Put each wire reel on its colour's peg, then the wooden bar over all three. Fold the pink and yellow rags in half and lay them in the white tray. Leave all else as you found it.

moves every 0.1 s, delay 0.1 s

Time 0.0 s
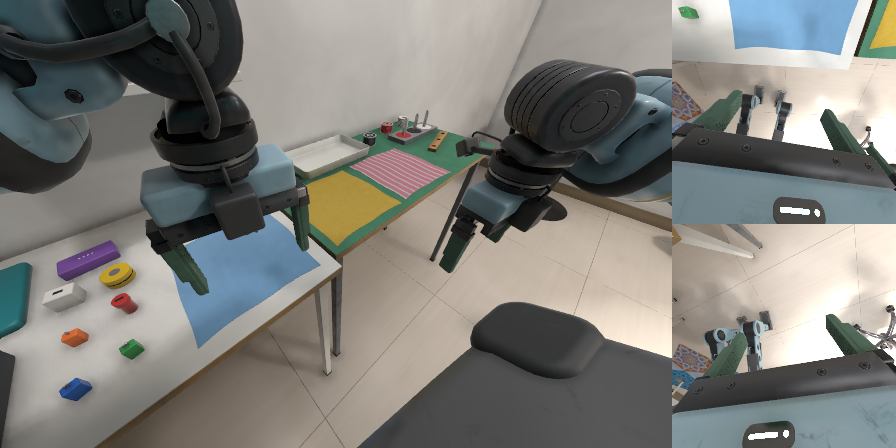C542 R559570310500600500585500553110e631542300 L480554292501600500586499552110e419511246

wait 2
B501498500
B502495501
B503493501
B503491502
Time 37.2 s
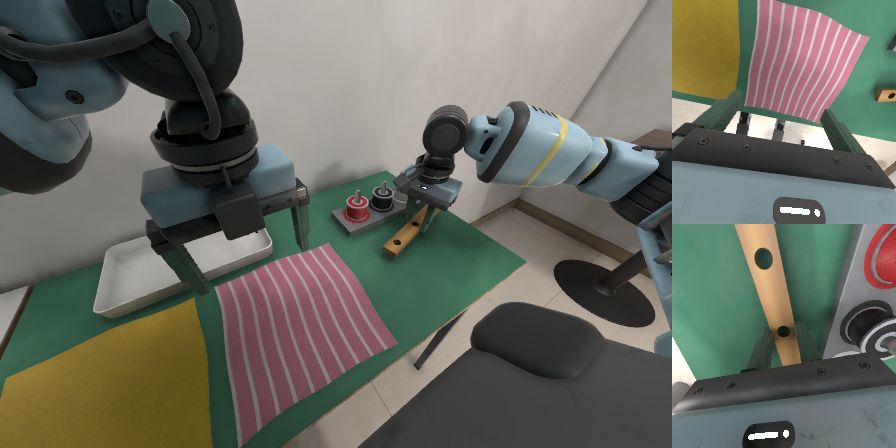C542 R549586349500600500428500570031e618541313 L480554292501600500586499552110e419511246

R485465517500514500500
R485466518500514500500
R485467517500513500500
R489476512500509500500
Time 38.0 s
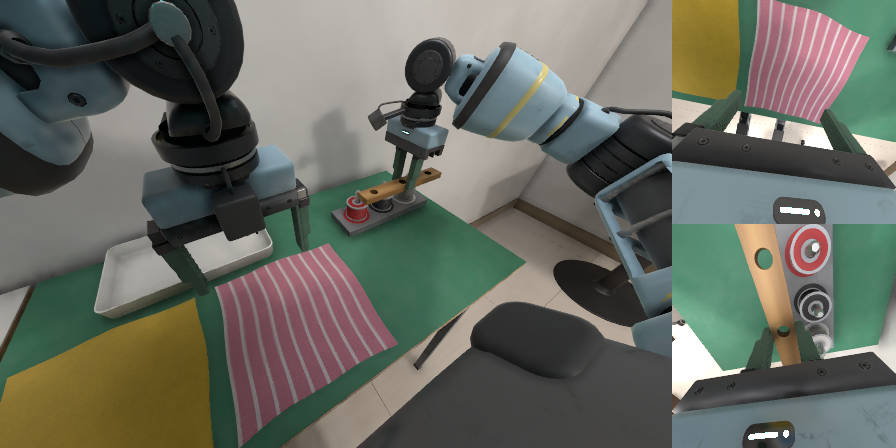C542 R541568358500600500449500586031e605535320 L480554292501600500586499552110e419511246

hold
R500500501
R497500506
R492501513
R488502520e484496507
R487502524501499500500
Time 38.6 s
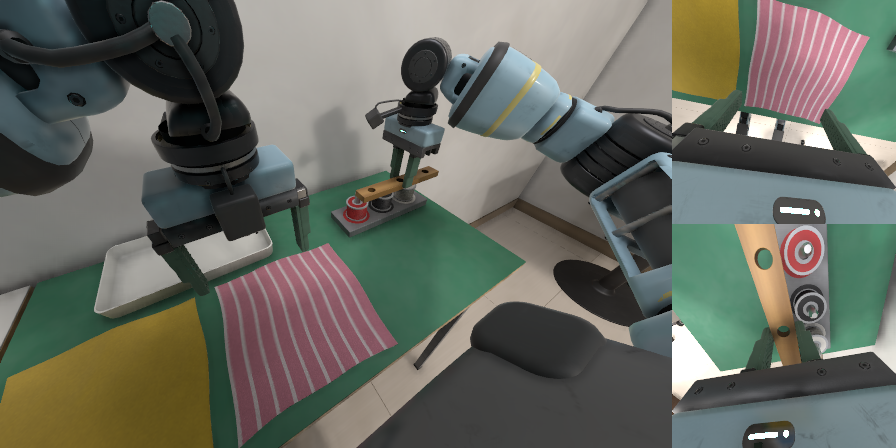C542 R538568362500600499449501586031e600535322 L480554292501600500586499552110e419511246

R489502520
R492504514
R496509508
R498513503
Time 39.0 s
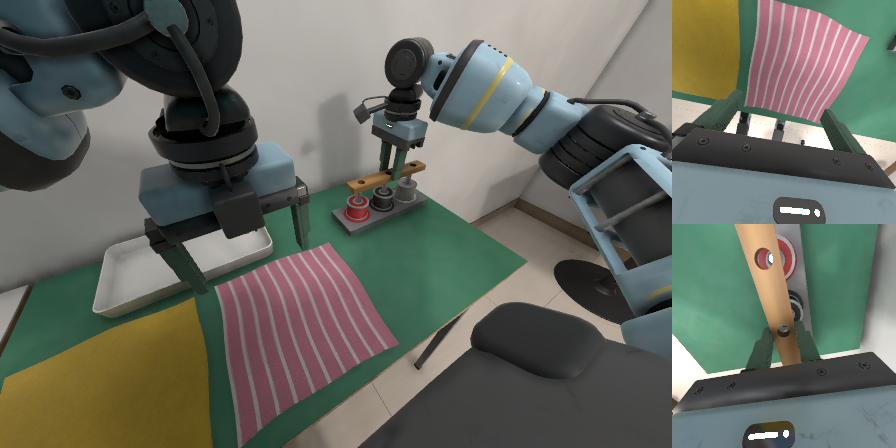C542 R534569370500600500448500586031e595534325 L480553292501600500586499552110e419510246

R499517500
R500519500
R500517500
R500512500
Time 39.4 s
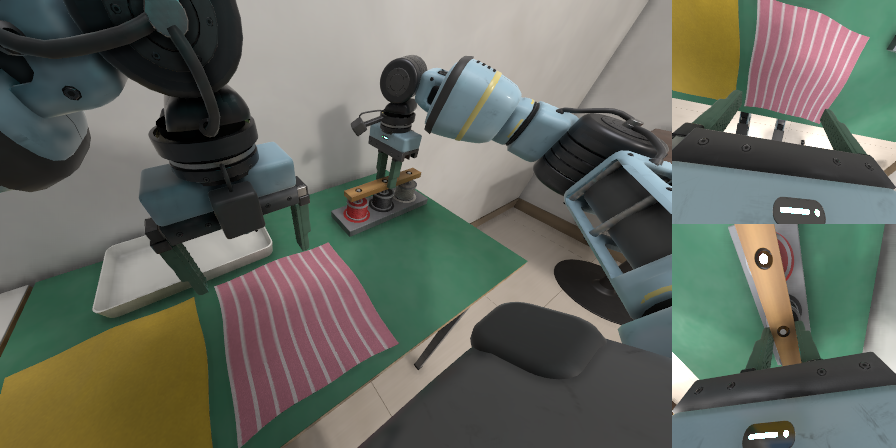C542 R534577370500600500448500586031e596537324 L480554292501600500586499552110e419510246

R500507500
hold
hold
R500500500500500500513 L499503500500496500460
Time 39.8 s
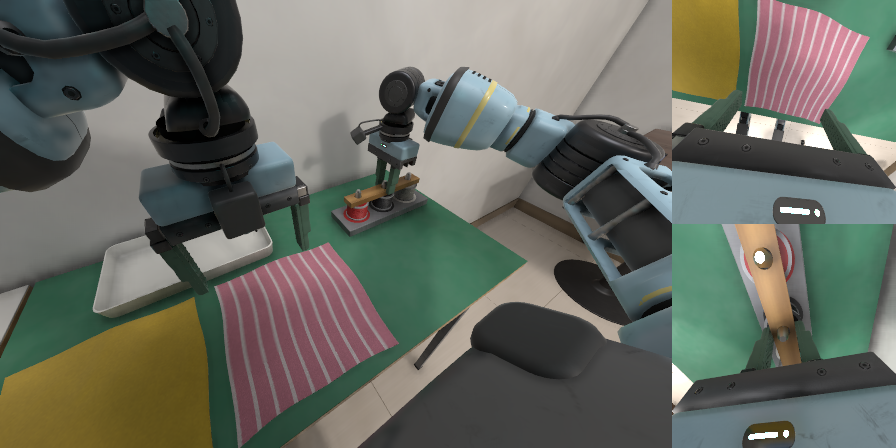C542 R534579370500600500448500585031e596538325 L480554292501600500586499552110e419510246

R500497500 L497507499500492500460
R500489498 L495511497500488500460
R498480494 L493513496500484500460
R492476482500501500500e502489498 L492514496500482500471
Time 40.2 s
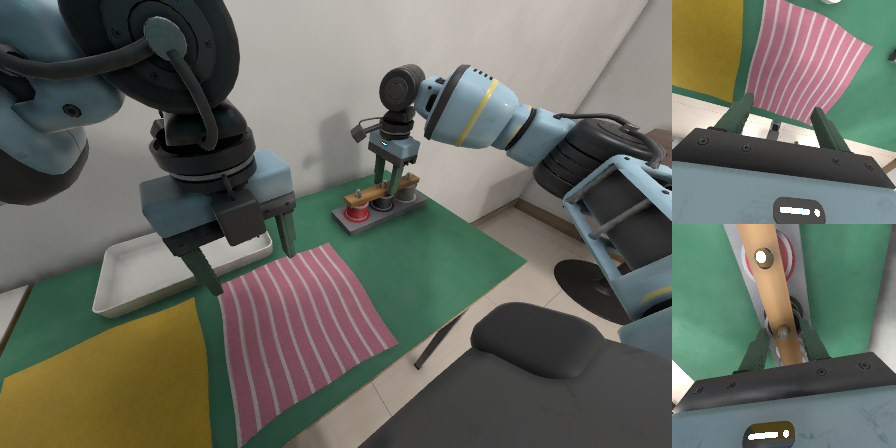C542 R534576369500600500448500586044e596536324 L479557291501600500577499563066e416511245

R487478468e503490498 L493515496500482500500
R483490457e504495498 L493515497500482500500
R481504452499501500500 L493515497500481500500
R481511451 L492515497500481500500
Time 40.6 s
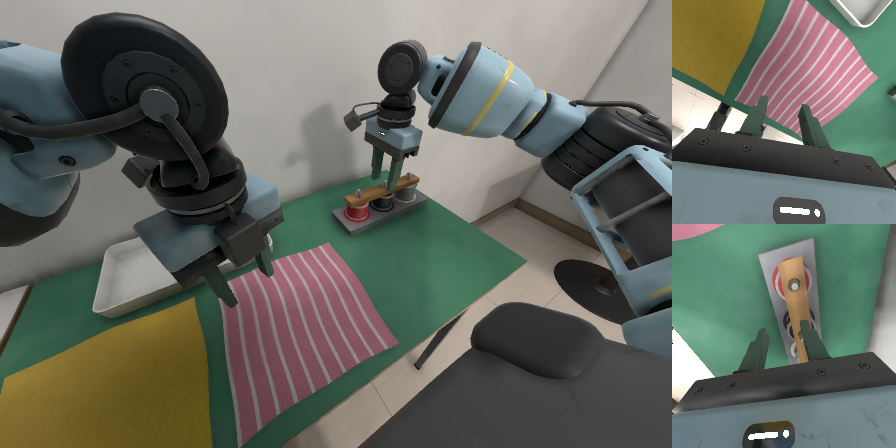C542 R528570355500600501449499586044e597534324 L475564290501600500557499582044e413513244

R481514451499501500500 L492515496500482500500
R480514451500501500500 L493514496500482500500
R480514450499502500500e490501504 L493515496500482500500e494501496
R481514451e487500505 L492515497500482500500e495499496
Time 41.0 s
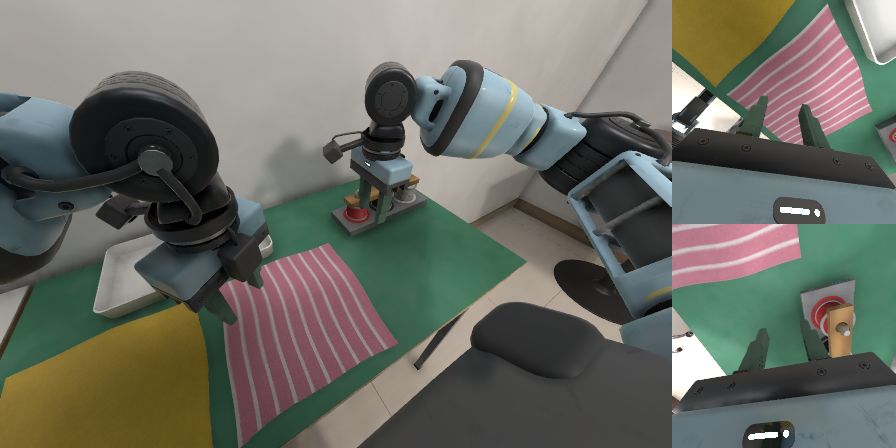C542 R520575333500600501451499587044e595536325 L472570288501600500532500595044e410515242

R481516453500501500500 L493514497500482500500
R483521458 L493514497500482500500
R485525464499501500500 L493515496500482500500
R490523477 L493515496500482500500
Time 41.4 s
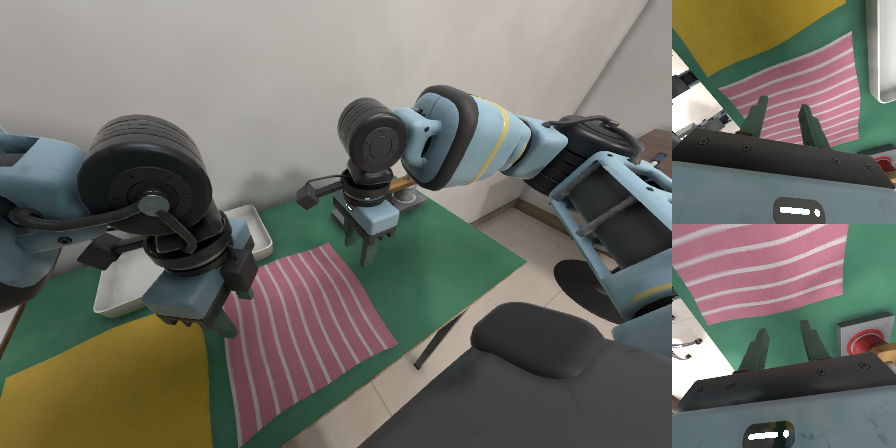C542 R512583314500600501452499588044e587539327 L469577287501600500504500600044e407516240

R496517490 L493515496500482501500
R499509497 L493515497500482500500
L493515497500482500500
L493515496500482500500
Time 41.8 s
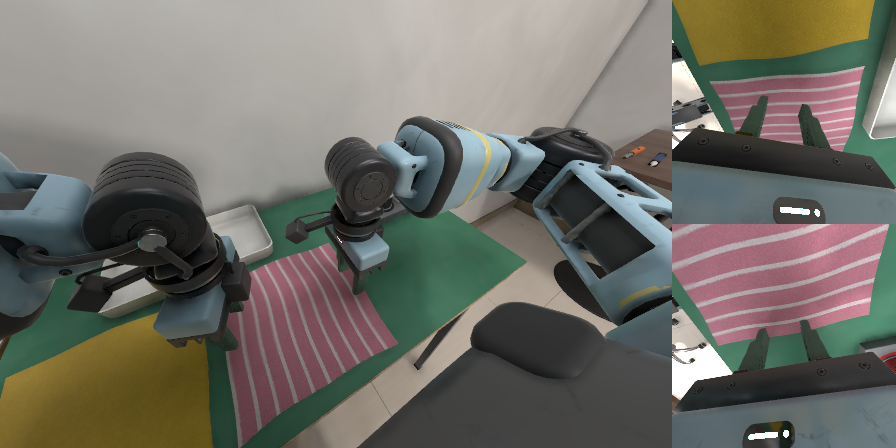C542 R510590309500600500453500588044e586541327 L466583285500600500480500598044e406517239

L494514497500482500500
L494511497500486500500e497500497
L496507498500490500500
L498503499
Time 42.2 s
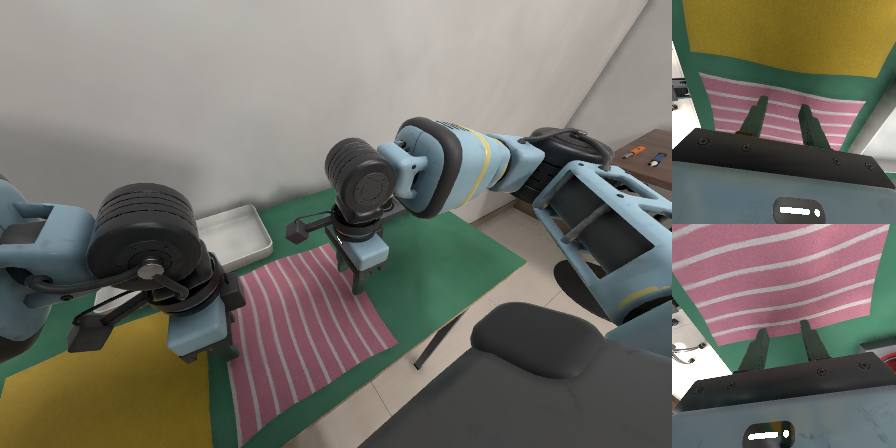C542 R510590309500600500453500588044e586541327 L464589284500600500456500590044e404519238

hold
hold
hold
R502503501 L501503501
R503507502 L501507502
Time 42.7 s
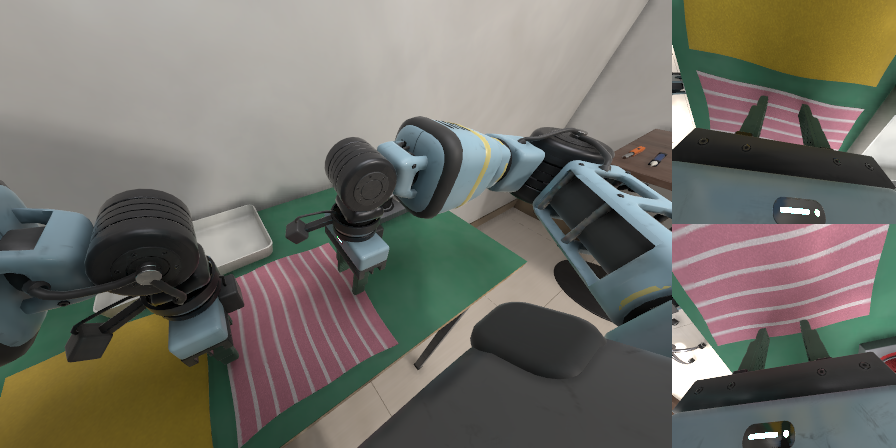C542 R510589309500600500453500588044e586541327 L463589284500600500453500588044e403519238

R504511503 L501511502
R504514503 L501514502
R503513502 L501513502
R501509501e500500499 L501509501
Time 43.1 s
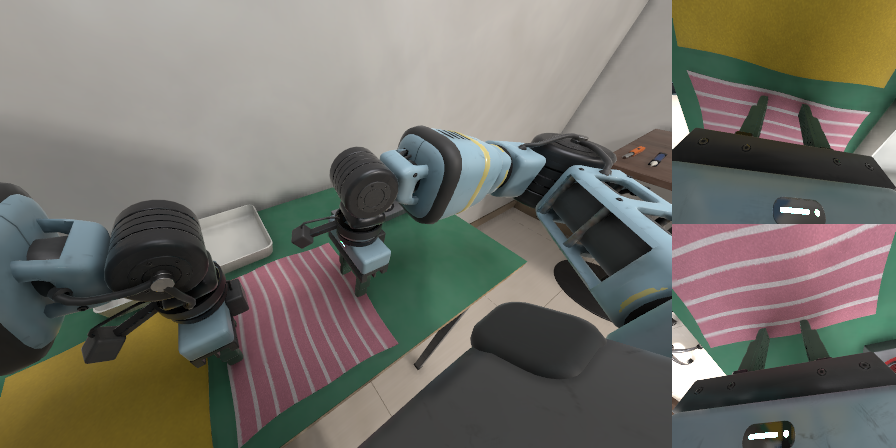C542 R512595310500600500453500588044e588544327 L464595285500600500453500588044e404522240

R500505500
hold
hold
hold
hold
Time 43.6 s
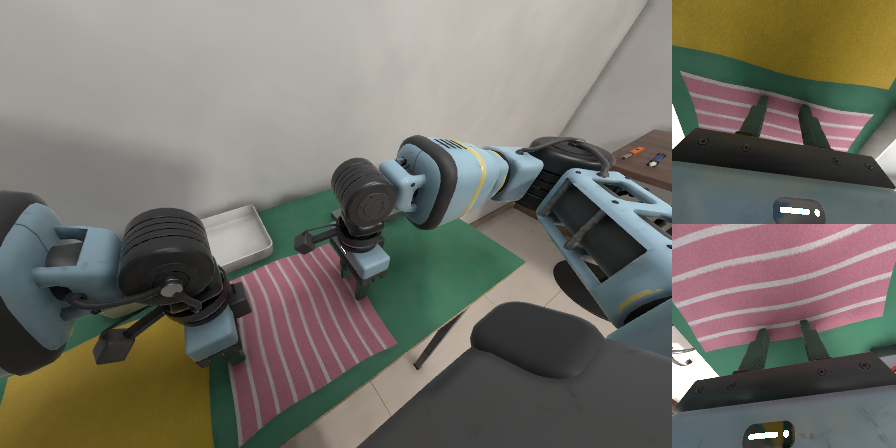C542 R512597311500600500453500588044e588544327 L463596285500600500453500588044e404522240

R500502500
R500503501500500500492 L501503500500500500493
R501503501
R501503501500500500490 L501503500500500500490
R500503500500500499492 L500503500
R500503500500500499490 L500502500500501499492
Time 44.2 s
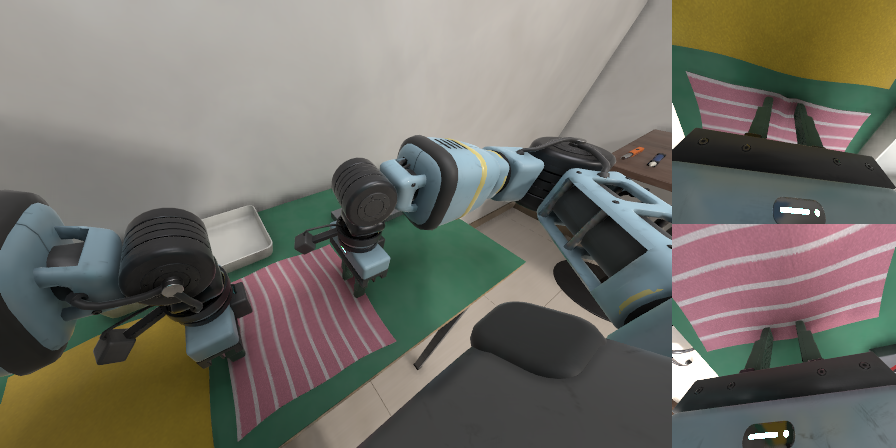C542 R512597311499600500452499588033e588544327 L464596285500600500452500588029e404522240

R500503501 L500503501
R501503501500500500490 L500503501500500500492
R500503500 L500503500
R500503500499501500493 L500503500499500500493
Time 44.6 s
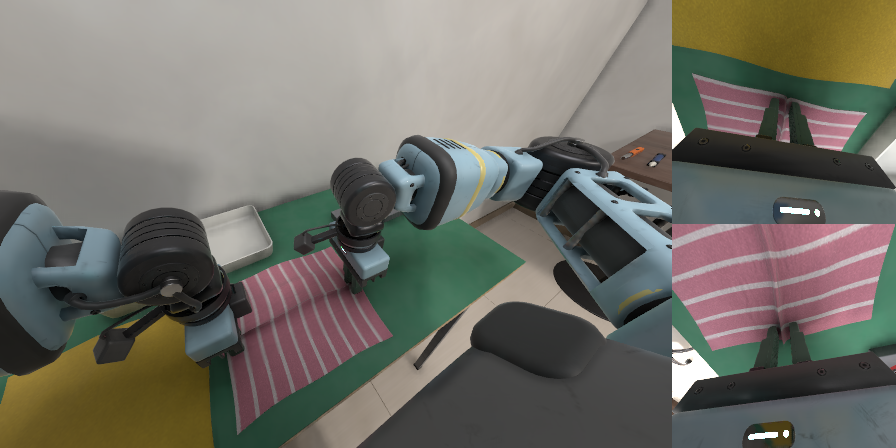C542 R512597311500600501452499588014e588544327 L464596285500600500453500588014e404522240

R501503500499500500493 L500503500499500500493
R501503501500500500495 L501502500500500500495
hold
hold
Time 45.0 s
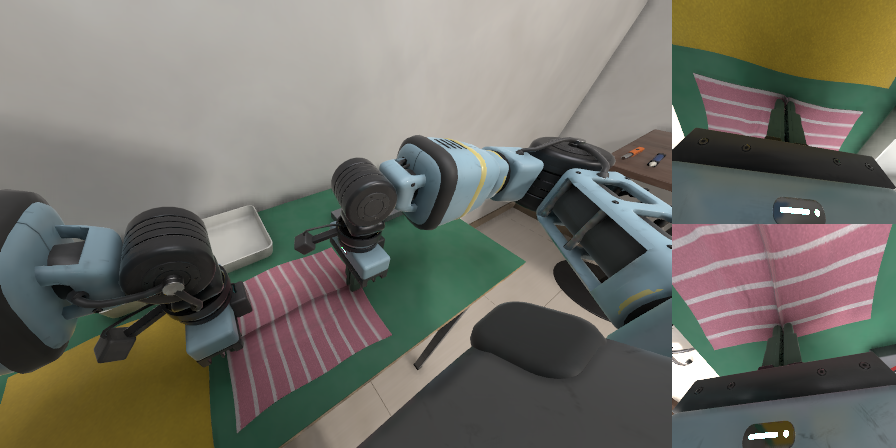C542 R512597311500600500453500588002e588544327 L464596285500600500453500588002e404522240

hold
R501495501 L501495499
R501485501 L501485499
R500469500 L500469500
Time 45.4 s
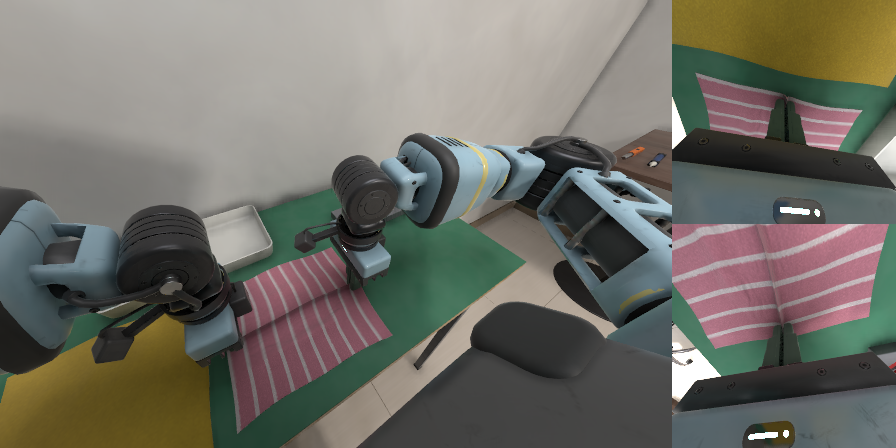C542 R512594311500600500453500588002e589543327 L464593285500600500453500588002e404521239

R500455500 L499456500
R499448500 L499448501
R497446501e492473500 L497445502
R487449505501499500500e484473501 L487449505500500501500e501476487
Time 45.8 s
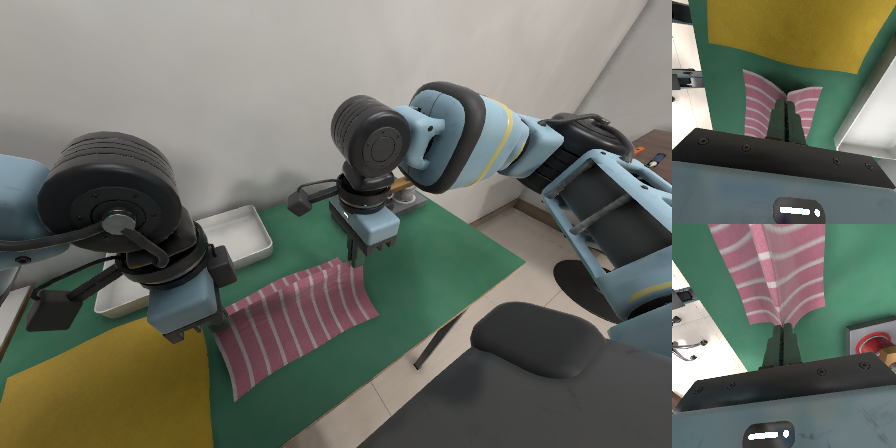C542 R512575311500600500453499588002e587536327 L464574285500600500453500588002e404514237

R476455510502499501500e476470500 L476456510502499502500e500486491
R462469516504499503500e469472499 L464469515505499503500e492489484
R453483521506499504500e463481500 L454483518506499503500e488494482
R448492523507499504500e459489500 L450492520507499504500
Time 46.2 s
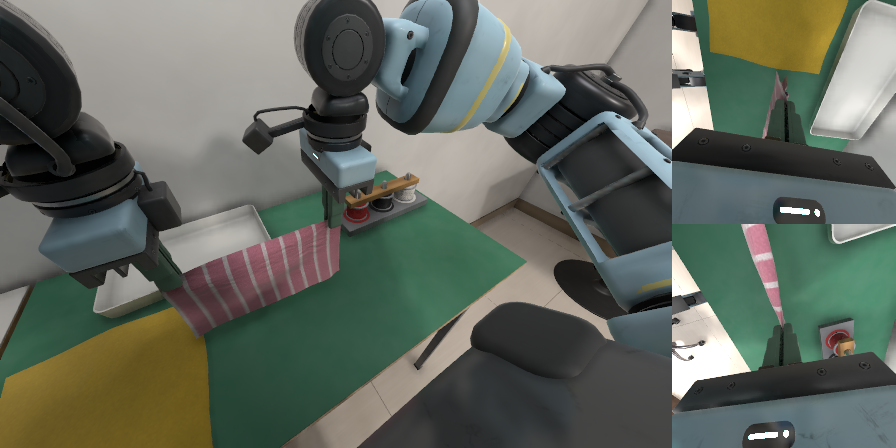C542 R497558317497600506452493587002e573522327 L449557291497600506452494587002e402506229

R447497524507499504500 L449497521507499504500
R447498524507499504500 L449498521507499504500
R448499523507499504500 L450498521506499504500
R450499524507499504500 L452498522506498504500
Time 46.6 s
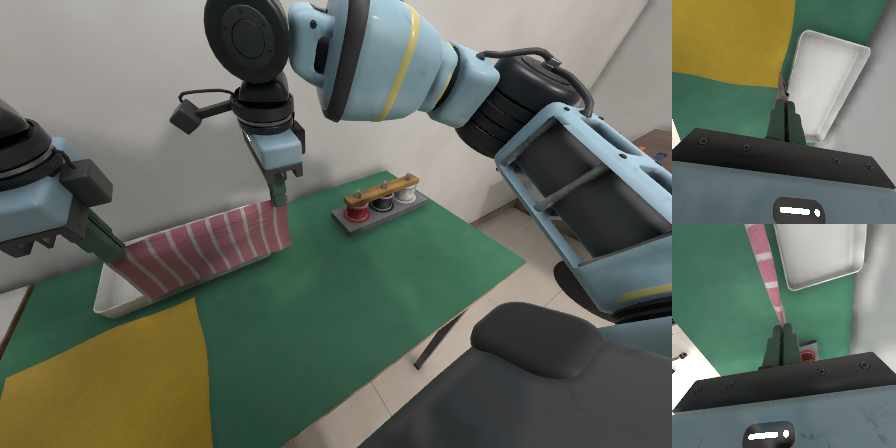C542 R474556327492599515451483585002e554520326 L427555300491598515451483586002e396509224

R452500527507499504500e463499491 L455499524507498504500
R461502527506499504500e470500492 L463500524506499503500
R470502527505499504500e476500493 L471501524504500503500
R476504528504500503500 L477502527504500503500
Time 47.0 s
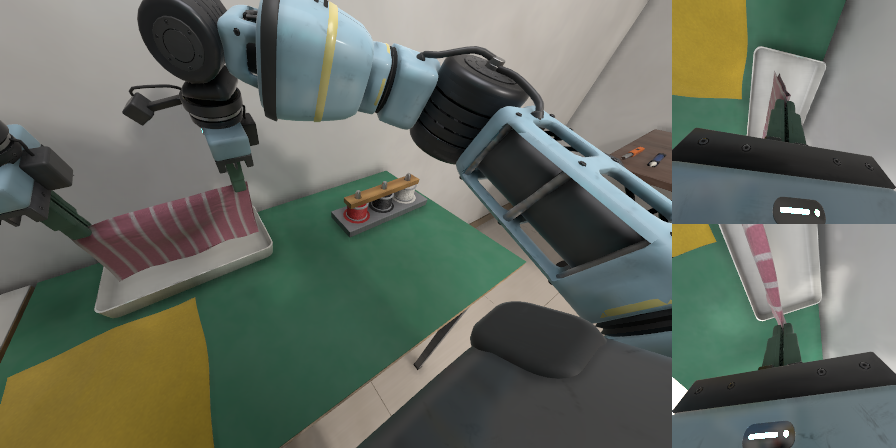C542 R457556338487597522451474583002e540520322 L410556310487597522451474583002e396512225

R479505530504500502500 L479504529504500502500
R480505531504500502500 L481503530504500502500
R482507531504500502500 L483505529503500502500
R485513527504500502500 L486511526503500502500
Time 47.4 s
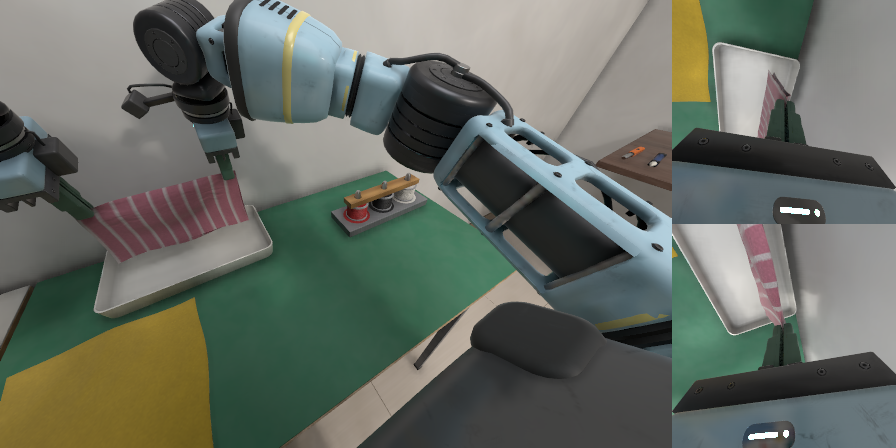C542 R448558351484595527451469582002e531522318 L401557323484595527451469582002e400515232

R488521521 L489519520
R494529510 L494527510502500501500
R501533499501500501500 L501532499e492511496
R509531486 L509531485e486506488
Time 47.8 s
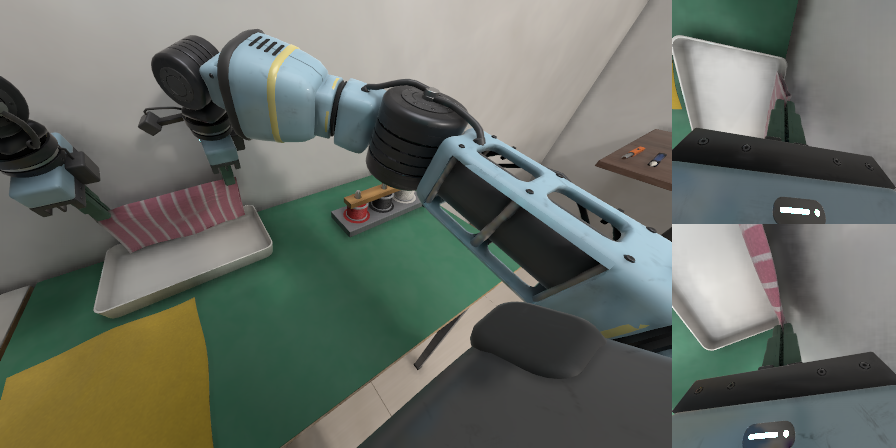C542 R445569355483594529452466581002e529528319 L398568327483594529452466581002e400521235

R515526477 L515525475
R517523472 L517522471
R517523472 L516523472
R514523476 L514523476
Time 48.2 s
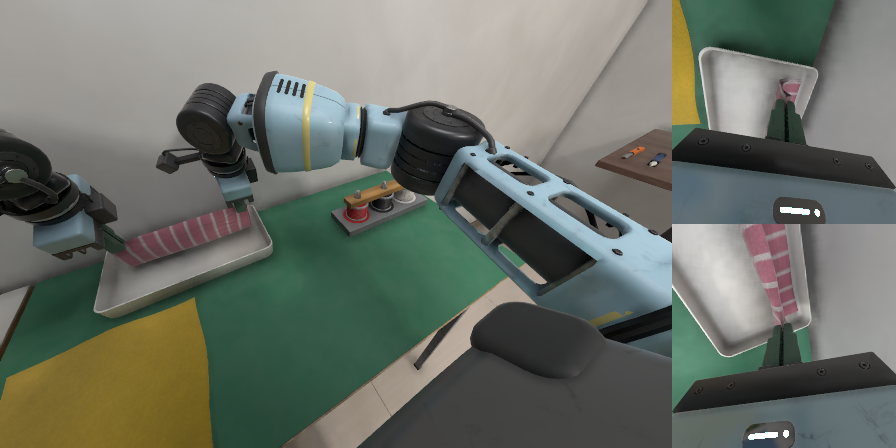C542 R451579346482594530452465581002e537532323 L404578318482594530452466581002e394522229

R512523479 L512523479
R510523482 L510523482
R509522486e507507503 L509522485
R507518489500500499500 L507518489
